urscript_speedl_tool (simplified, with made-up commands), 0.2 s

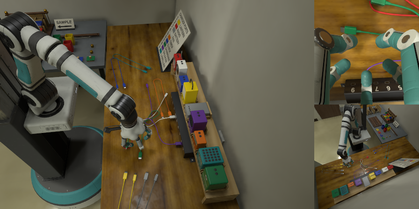R -78 802 451, 13 99 7, 72 -14 68, 52, tips 0 -34 147, 32 -10 147, 20 28 147, -20 27 147, -32 -10 147. Base. Camera 906, 1 78 63, 100 -1 0

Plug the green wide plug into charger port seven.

speedl(in_tool([-0.018, -0.057, 0.052, 0.23, 0.23, -1.21]), a=5)
rq_move(171)
set_thumb([0.000, 0.000, 0.000])
set_index([0.000, 0.000, 0.000])
set_middle([0.000, 0.000, 0.000])
set_ring([0.000, 0.000, 0.000])
set_little([0.000, 0.000, 0.000])
set_base([0.000, 0.000, 0.00])
